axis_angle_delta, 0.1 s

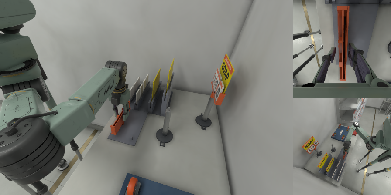R 523 149 68, -1 0 -100, 100 -3 -1, 38. Base. Camera 760 -304 562, -19 77 -61, 97 25 2

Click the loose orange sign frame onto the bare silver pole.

position: 0.0 0.0 0.0; gripper: 1.5
base: 0.0 0.0 0.0
